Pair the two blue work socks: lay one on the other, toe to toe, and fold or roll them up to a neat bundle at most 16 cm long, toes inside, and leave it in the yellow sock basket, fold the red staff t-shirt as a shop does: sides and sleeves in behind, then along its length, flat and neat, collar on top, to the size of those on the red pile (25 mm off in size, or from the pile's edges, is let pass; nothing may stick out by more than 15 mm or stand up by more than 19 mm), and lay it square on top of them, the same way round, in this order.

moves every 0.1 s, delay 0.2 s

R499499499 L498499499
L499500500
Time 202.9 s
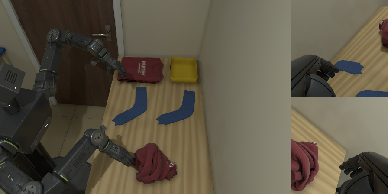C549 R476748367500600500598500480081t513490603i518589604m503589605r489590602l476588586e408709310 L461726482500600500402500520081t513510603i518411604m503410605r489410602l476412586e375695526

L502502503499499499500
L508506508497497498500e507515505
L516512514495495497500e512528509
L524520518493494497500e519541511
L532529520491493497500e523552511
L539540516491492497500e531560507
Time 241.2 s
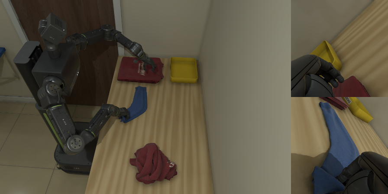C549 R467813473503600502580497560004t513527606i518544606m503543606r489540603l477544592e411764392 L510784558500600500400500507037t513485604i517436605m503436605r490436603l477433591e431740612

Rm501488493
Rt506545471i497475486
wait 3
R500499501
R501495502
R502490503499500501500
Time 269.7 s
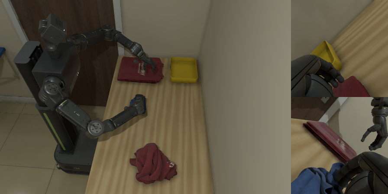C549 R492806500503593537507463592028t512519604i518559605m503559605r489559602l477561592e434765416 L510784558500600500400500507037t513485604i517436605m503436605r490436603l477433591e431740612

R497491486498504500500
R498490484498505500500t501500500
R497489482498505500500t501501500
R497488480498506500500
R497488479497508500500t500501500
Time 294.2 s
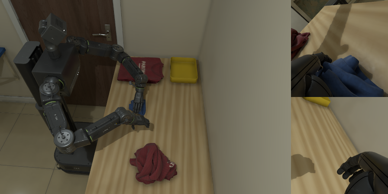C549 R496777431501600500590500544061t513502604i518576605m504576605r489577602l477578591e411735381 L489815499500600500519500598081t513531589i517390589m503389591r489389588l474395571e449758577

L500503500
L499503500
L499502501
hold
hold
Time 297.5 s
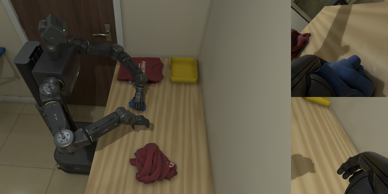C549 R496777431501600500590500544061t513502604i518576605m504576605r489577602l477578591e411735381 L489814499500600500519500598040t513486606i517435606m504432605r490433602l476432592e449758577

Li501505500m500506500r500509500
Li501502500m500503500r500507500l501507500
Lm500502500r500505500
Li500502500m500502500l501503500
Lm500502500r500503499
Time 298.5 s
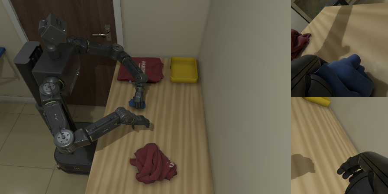C549 R496777431501600500590500544061t513502604i518576605m504576605r489577602l477578591e411735381 L489812499500600500519500598029t513486605i518444605m504444605r489448603l477447592e449757577

L499482502t499497500i500502500m500501500
L499482502r500502500l500501500
L500482502m500501500r500502500l500501500e504489502
L500483502m500502500l500502500
L500486502t500497499i500502499r500502499
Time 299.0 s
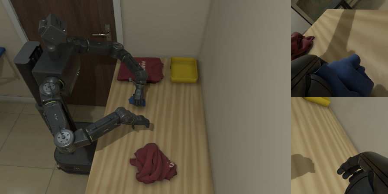C549 R496777431501600500590500544061t513502604i518576605m504576605r489577602l477578591e411735381 L489806499500600500519500598028t513485605i518445606m504445605r489449603l477448592e450754579

L500489501
L499494501t500497500i500502500r500502500
hold
hold
Lt500497500m500501500r501502499l500501500
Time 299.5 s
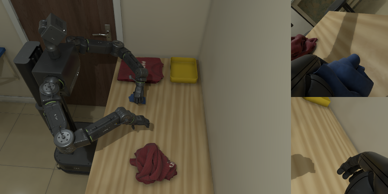C549 R496777431501600500590500544061t513502604i518576605m504576605r489577602l477578591e411735381 L490802499500600500519500598026t513484605i518446606m504446605r489451603l476450592e451752580

Lm500502500l500502500
L499498501t499496500i500502500
L502495506500496500500r500502500
L506492512500492500500
L509488517499489500500t500496499i500503499m500502500r500503500l501502500
L511485521499487500500t500495499
L513482523499485500500r500503499
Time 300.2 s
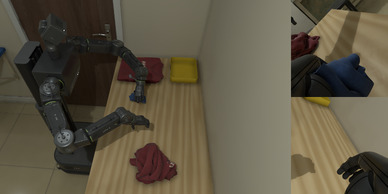C549 R496777431501600500590500544061t513502604i518576605m504576605r489577602l477578591e411735381 L491800502500600500512500599023t513483605i518447606m504448605r489452603l476452592e450751583

L514481526499483500500i500502500
L515481528499481500500
L515480529499481500500
L516481530499480500500m500501500
L517481530499480500500r500502500l500501500
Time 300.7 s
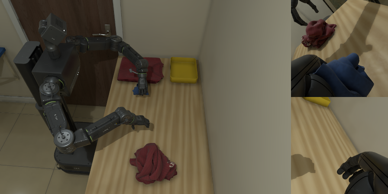C549 R496777431501600500590500544061t513502604i518576605m504576605r489577602l477578591e411735381 L497792513500600498487502599020t513481605i518448606m504449605r489454602l477453592e447747592

L518483530499480499500
L517485530499480499500i500502500m500501500e492488516
L517488530500480499500
L517491530499480500500
L518494530499481500500t500496500m500501500r500502499l500501500
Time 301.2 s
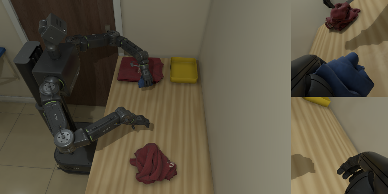C549 R496777431501600500590500544061t513502604i518576605m504576605r489577602l477578591e411734381 L506785527501600497456503590019t513481605i518449606m504450606r489454603l477454592e443742600

L519496530499481499500
L520498531500481499500i500502499m500502499
L520498531500480499500t500495499i500503499r501503500l500501499
L521498532500480499500
L522498534499479499500l500501500
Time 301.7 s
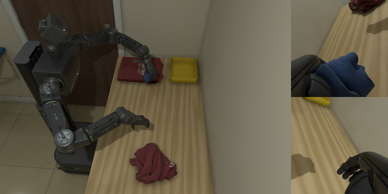C549 R496777431500600500590500544061t513502604i518576605m504576605r489577602l477578591e411734381 L514784539503600496435504576018t513481605i518450605m504451605r489455603l477455592e439741604

L523498534499479499500
L523498535499479499500
L523498534500479498500t500497500r500501499
L523498534500480498500e501496500
L523499533500480498500e503495498
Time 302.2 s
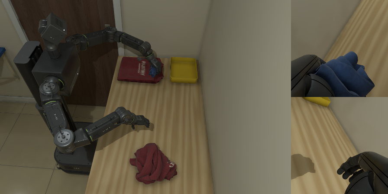C549 R496777431501600500590500544061t513502604i518576605m504576605r489577602l477578591e411734381 L524784553505600496415506553016t512480604i518450605m504452605r490456603l476455592e438740606

L522499532500481499500
L521498530500481499500
L520498528500482499500
L519498526501484498500
L517499524501485498500
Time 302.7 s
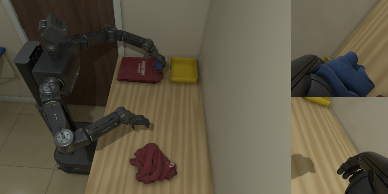C549 R496777431501600500590500544061t513502604i518576605m504576605r489577602l477578591e411734381 L533783567507600497404507527017t512480605i518450605m504452605r489456603l476455592e439738605

L515499522501486498500
L513499519500488499500
L508498512500492499500
hold
hold
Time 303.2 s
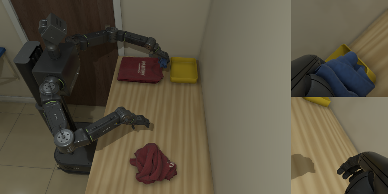C549 R496777431501600500590500544061t513502604i518576605m504576605r489577602l477578591e411734381 L540783576509600499401509508016t512480605i518450605m504452605r489456603l476455592e442738602

hold
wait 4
L498499499
hold
hold
hold
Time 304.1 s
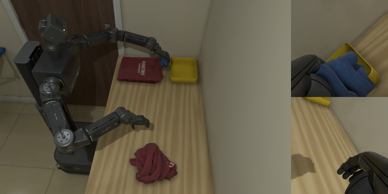C549 R496777431501600500590500544061t513502604i518576605m504576605r489577602l477578591e411734381 L540783576509600499401509507016t512480605i518451605m504452605r489456603l476455592e442738602

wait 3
B501500500
B503501500
B505501500
B506501500
B507501500
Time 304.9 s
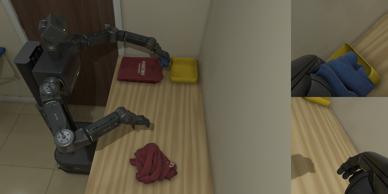C549 R497777431501600500590500544061t513502604i518576605m504576605r489577602l477578591e413734381 L541783576509600499401509507016t512480605i518451605m504452605r489456603l476455592e443738602

L499499500 B508501500
B509502500
B509502500
B510502500
B510502500
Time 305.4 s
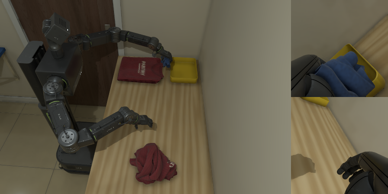C549 R502777432501600500590500544061t513502604i518576605m504576605r489577602l477578591e417734382 L546783576509600499401509507016t512480605i518451605m504452605r489456603l476455592e447738603

B510502500
B510501500
B510501500
B509502500
B507502500
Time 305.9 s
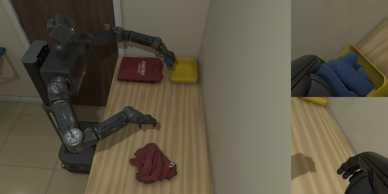C549 R507777432501600500590500544061t513502604i518576605m504576605r489577602l477578591e422734382 L551783577509600499401509507016t512480605i518451605m504452605r489456603l476455592e453738603

B506501500
B505501500
B504501500
B503500500
hold
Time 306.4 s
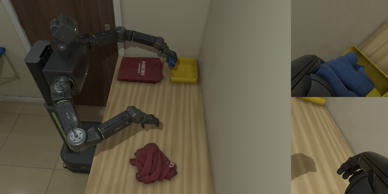C549 R511777433501600500590500544061t513502604i518576605m504576605r489577602l477578591e426734383 L555783578509600499401509507016t512480605i518451605m504452605r489456603l476455592e456738604

B501500500
B502501500
B503501500
B505501500
B507501500
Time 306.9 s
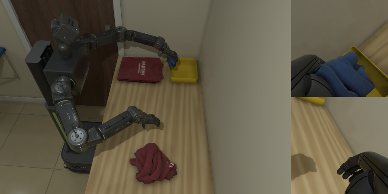C549 R511777433501600500590500544061t513502604i518576605m504576605r489577602l477578591e427734383 L556783578509600499401509507016t512480605i518451605m504452605r489456603l476455592e457738604

B508501500
B508501500
B509502500
B510502500
B510502500
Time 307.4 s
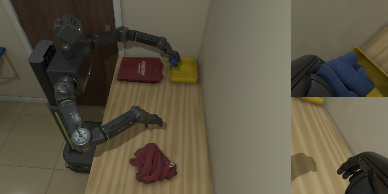C549 R516777433501600500590500544061t513502604i518576605m504576605r489577602l477578591e431734383 L560783578509600499401509507016t512480605i518451605m504452605r489456603l476455592e461738604

B510502500
B510502500
B509501500
B508501500
B508501500
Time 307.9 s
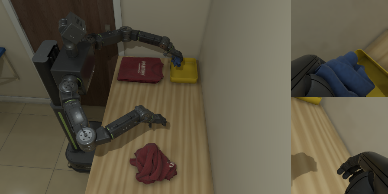C549 R522777434500600500590500544061t513502604i518576605m504576605r489577602l477578591e437734384 L566783579509600499401509507016t512480605i518451605m504452605r489456603l476455592e467738605

B507501500
B505501500
B504501500
hold
B501500500
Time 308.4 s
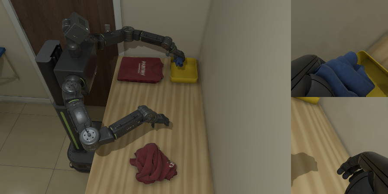C549 R525777434500600500590500544061t513502604i518576605m504576605r489577602l477578591e440734384 L569783579509600499401509507016t512480605i518451605m504452605r489456603l476455592e470738605

B502500500
B504501500
B506501500
B507502500
B508502500
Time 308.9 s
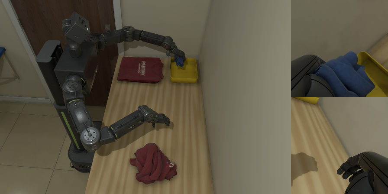C549 R526777434501600500590500544061t513502604i518576605m504576605r489577602l477578591e442734384 L570783579509600499401509507016t512480605i518451605m504452605r489456603l476455592e472738605

B509502500
B509501500
B508501500
B507501500
B505501500
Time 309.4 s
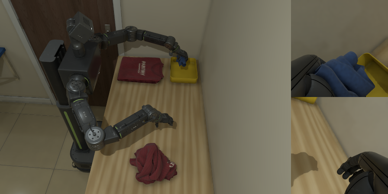C549 R531777435500600500590500544061t513502604i518576605m504576605r489577602l477578591e446734385 L576783580509600499401509507016t512480605i518451605m504452605r489456603l476455592e477738606

hold
hold
hold
hold
hold
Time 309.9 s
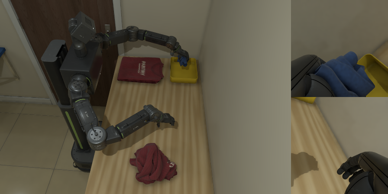C549 R532777435501600500590500544061t513502604i518576605m504576605r489577602l477578591e447734385 L576783580509600499401509507016t512480605i518451605m504452605r489456603l476455592e478738606

hold
hold
hold
hold
L500503502
L502508505
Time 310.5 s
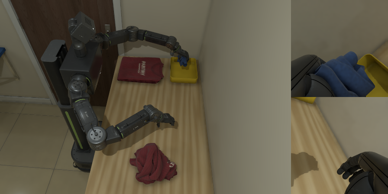C549 R532777435501600500590500544061t513502604i518576605m504576605r489577602l477578591e447734385 L576783580509600499401509507016t512480605i518451605m504452605r489456603l476455592e478738606

L503514507
L504516509
L504518510
L505518510
L504516509
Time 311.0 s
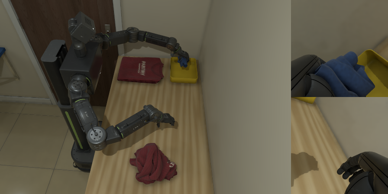C549 R532777435501600500590500544061t513502604i518576605m504576605r489577602l477578591e448734385 L578789583509600499401509507016t512480605i518451605m504452605r489456603l476455592e479741604

L503514507
L501509505
hold
hold
L499499500
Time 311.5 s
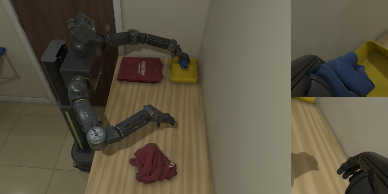C549 R532777435501600500590500544061t513502604i518576605m504576605r489577602l477578591e447734385 L580794586509600499401509507016t512480605i518451605m504452605r489456603l476455592e480743602

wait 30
L499504500
L499509500500500501500
L500515499
L500519500500500502500
L500522499500500502500
